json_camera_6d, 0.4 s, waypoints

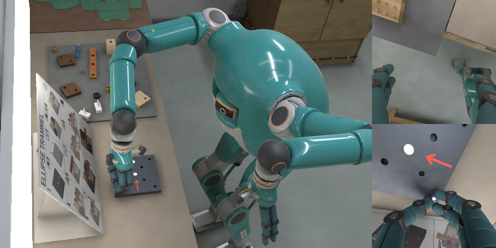R -205 191 1584, -13 83 54, 60 50 -62, 0, tips 0 -10 145, 12 9 147, -12 3 145. L 171 229 1318, -9 68 73, -46 -68 57, 126, tips 0 75 145, 12 -74 147, -12 -74 147. Base. Camera 1339, 9 -68 -73
{"right": {"position": [-0.205, 0.191, 1.584], "rotation": [0.787, -0.241, 0.568, 0.602, 0.499, -0.623], "gripper": 0.000, "thumb": [0.000, -0.010, 0.145], "index": [0.012, 0.009, 0.147], "middle": [-0.012, 0.003, 0.145]}, "left": {"position": [0.171, 0.229, 1.318], "rotation": [-0.885, 0.279, -0.372, -0.455, -0.680, 0.575], "gripper": 0.126, "thumb": [0.000, 0.075, 0.145], "index": [0.012, -0.074, 0.147], "middle": [-0.012, -0.074, 0.147]}, "base": [0.000, 0.000, 0.000]}

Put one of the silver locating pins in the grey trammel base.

{"right": {"position": [-0.205, 0.191, 1.584], "rotation": [0.787, -0.241, 0.567, 0.602, 0.499, -0.623], "gripper": 0.012, "thumb": [0.000, -0.018, 0.146], "index": [0.012, 0.016, 0.147], "middle": [-0.012, 0.012, 0.146]}, "left": {"position": [0.170, 0.229, 1.318], "rotation": [-0.885, 0.279, -0.372, -0.455, -0.680, 0.574], "gripper": 0.126, "thumb": [0.000, 0.075, 0.145], "index": [0.012, -0.074, 0.147], "middle": [-0.012, -0.074, 0.147]}, "base": [0.000, 0.000, 0.000]}
